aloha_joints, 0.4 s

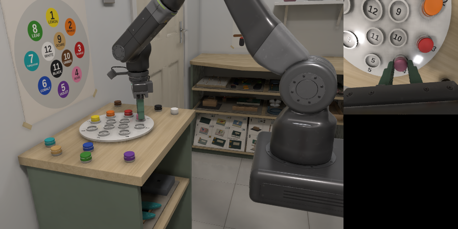R joints 8 47 85 0 48 -38, 564 -132 35, 0 0 -100, 50 -87 0, 28. Torso joints 425. Base. Camera 136 750 383, 32 -89 -34, -94 -33 -3
[0.132, 0.817, 1.480, 0.003, 0.840, -0.657, 0.26, 0.425, 0.000, 0.000, 0.000]

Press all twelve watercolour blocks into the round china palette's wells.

[0.132, 0.819, 1.481, 0.003, 0.837, -0.658, 0.39, 0.424, 0.000, 0.000, 0.000]
